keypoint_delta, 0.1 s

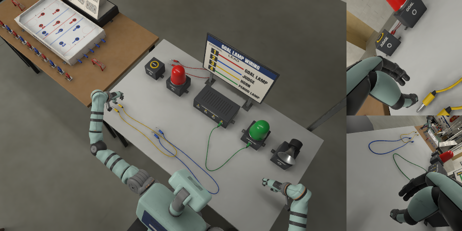R 462 1384 205, 2 100 4, -77 -1 64, 28, tips 13 19 104, 18 60 105, 4 60 106. L -385 1437 752, -2 100 4, -67 1 -74, 28, tips 12 -19 104, 18 -60 105, 4 -59 105. Base. Camera 1526, -2 91 41, 100 3 0

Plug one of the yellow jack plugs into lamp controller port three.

R500500500504500498497500504t500500500i500499500m500500500 L496500500496500496501500503t500500500i500500499m500501500 B500500500
